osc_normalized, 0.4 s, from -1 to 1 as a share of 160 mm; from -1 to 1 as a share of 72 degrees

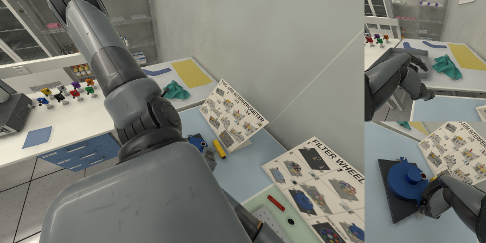R 306 255 57, 0 -1 -100, 78 63 -1, 23, tips 16 27 123, 25 65 124, 6 67 124, -14 43 57. L 217 647 224, 61 22 -76, 34 -94 -1, 37, tips 17 -9 124, 27 -83 125, 6 -44 75, -13 -40 66. Base. Head 66 53. Camera 80 69 760, 25 55 -79, 91 -41 0

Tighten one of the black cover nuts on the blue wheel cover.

[-0.013, -0.011, 0.001, 0.006, -0.003, 0.614, 0.49, 0.007, -0.004, 0.007, 0.002, 0.014, 0.006, 0.000, 0.000, 0.000, 0.000, -0.012, 0.052, 0.000, 0.000, 0.000, 0.000, 0.000, 0.000, 0.22, 0.000, 0.000, 0.000, 0.000, 0.000, 0.000, 0.000, 0.000, 0.000, 0.000, 0.000, 0.000, 0.000, 0.000, 0.000, 0.000, 0.000]
